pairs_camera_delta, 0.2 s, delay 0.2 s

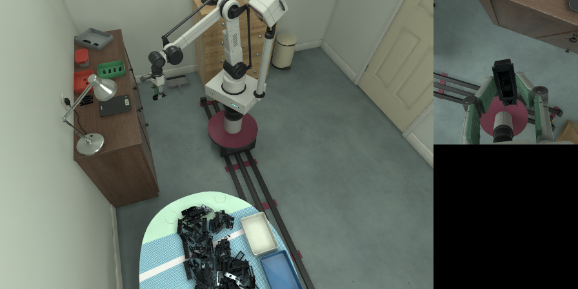R -374 -311 1652, -15 66 74, -71 -59 39, 30. Base. Camera 2151, 0 -59 -81

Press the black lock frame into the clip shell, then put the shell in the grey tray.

position x=+0 y=+0 z=+0 rotation rx=+0.2 ry=-0.1 rz=+0.1 grip=-30 | base forward=-73 left=-102 turn_left=-10.2
